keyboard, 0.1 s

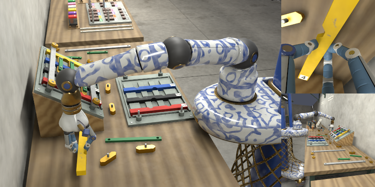R -211 722 875, 1 100 -2, -100 1 -7, 9, tips 0 -27 145, 5 2 146, -4 2 146. Base. Camera 784, 0 51 86, 100 0 0

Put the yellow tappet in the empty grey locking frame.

> d15 r12 w11 e2 z16
